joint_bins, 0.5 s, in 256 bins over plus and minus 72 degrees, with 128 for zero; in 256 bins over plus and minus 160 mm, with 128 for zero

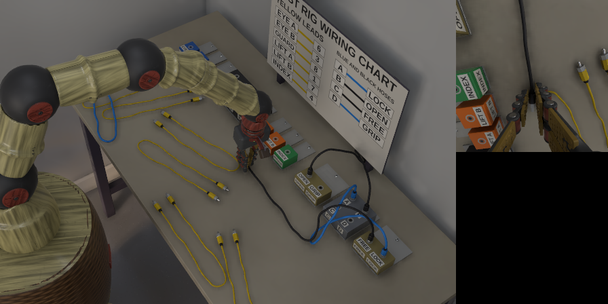R joints -21 27 60 53 12 41 -95, 616 261 32, -3 13 -99, -96 -28 0, 13. Torso joints 310. Base. Camera 354 -866 1502, 11 62 -78, 99 -17 1

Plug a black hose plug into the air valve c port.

128 125 127 129 128 130 129 0 128 128 128 128
